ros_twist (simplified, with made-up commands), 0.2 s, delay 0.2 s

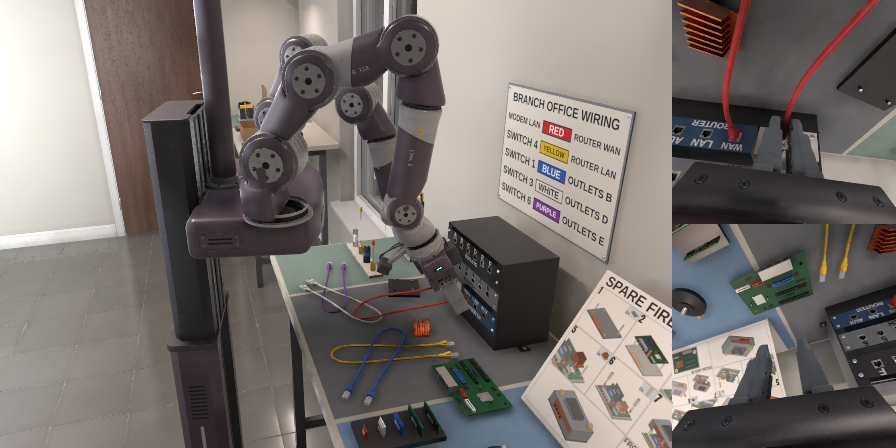R 394 -242 203, 49 0 -87, 0 100 0, 32. L 432 60 76, 47 5 -88, -11 99 0, 12. Base. Camera 115 -1140 735, 5 93 -38, 100 -6 -2

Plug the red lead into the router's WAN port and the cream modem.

right_twist: {linear: {x: 0.000, y: 0.000, z: 0.000}, angular: {x: 0.00, y: 0.00, z: 0.00}}
right_gripper: {position: 0.032}
left_twist: {linear: {x: 0.030, y: 0.007, z: -0.007}, angular: {x: 0.01, y: -0.04, z: -0.04}}
left_gripper: {position: 0.000}
cmd_vel: {linear: {x: 0.000, y: 0.000}, angular: {z: 0.00}}
